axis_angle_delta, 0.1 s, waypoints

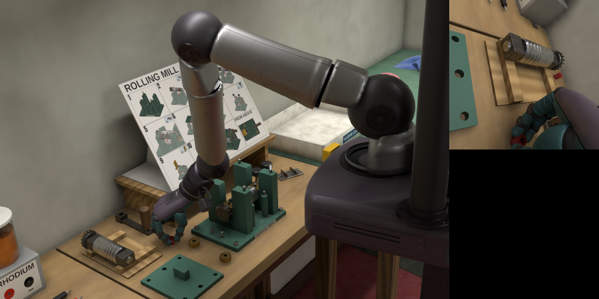R 554 12 19, 11 -15 -98, 81 58 0, 6, tips 15 36 124, 24 56 126, 6 58 125, -10 40 62, -21 39 56. Camera -195 950 798, 48 -77 -42, -86 -50 -6

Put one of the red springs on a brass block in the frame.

position: -0.1 0.0 0.7; gripper: 0.0; thumb: 0.0 0.6 -0.2; index: 0.0 -0.2 0.0; middle: 0.0 -0.2 -0.1; ring: 0.0 0.1 -0.2; little: 0.0 0.1 -0.2
